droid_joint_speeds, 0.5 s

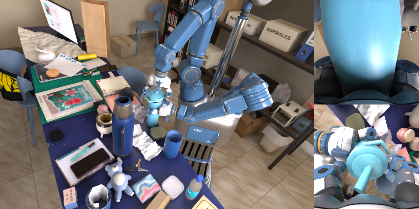R joints 72 -27 42 139 -2 50 55, 235 -309 218, 0 -4 -100, 7 -100 4, 72, tips 0 -47 115, 15 47 117, -15 48 117. L joints -21 69 25 119 123 46 74, 231 -329 140, -16 -98 -10, 99 -16 0, 51, tips 0 38 115, 15 -37 117, -15 -34 117. Torso joints 92. Camera 973 -213 800, -75 -9 -66, -22 97 13

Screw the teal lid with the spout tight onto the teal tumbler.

[0.64, -0.28, 0.34, -0.06, 0.49, 0.13, 1.38, 0.50, 0.000, 0.000, 0.000, 0.000, 0.000, 0.000, 0.000, 0.000, 0.000, 0.00, 0.00, 0.00, 0.00, 0.00, 0.00, 0.00, 0.69, 0.000, 0.000, 0.000, 0.000, 0.000, 0.000, 0.000, 0.000, 0.000, -0.002]
